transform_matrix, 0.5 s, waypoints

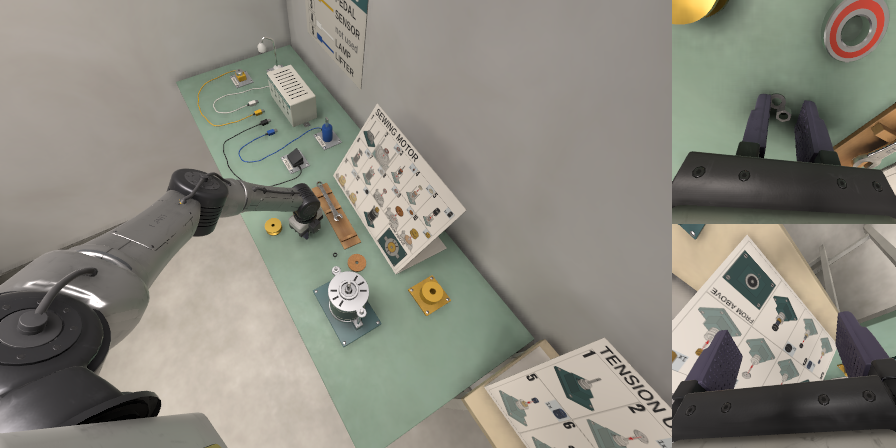R 326 -512 1108, 18 1 -98, -71 69 -13, 94. L 476 446 834, -1 1 -100, 100 2 0, 27. Base. Head 45 61. Camera 206 46 1731, 34 34 -88, 71 -71 0
right matrix: -0.675 -0.715 0.182 0.326 -0.726 0.688 0.007 -0.512 -0.130 -0.127 -0.983 1.108; gripper: 0.094
left matrix: -0.025 1.000 -0.005 0.476 1.000 0.025 0.006 0.446 0.006 -0.005 -1.000 0.834; gripper: 0.027
base: 0.000 0.000 0.000
head: 0.787 1.066

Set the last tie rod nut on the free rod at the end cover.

right matrix: -0.675 -0.715 0.182 0.326 -0.726 0.688 0.006 -0.512 -0.130 -0.128 -0.983 1.109
left matrix: -0.023 1.000 0.002 0.476 1.000 0.023 0.001 0.445 0.001 0.002 -1.000 0.834; gripper: 0.000
head: 0.778 1.066
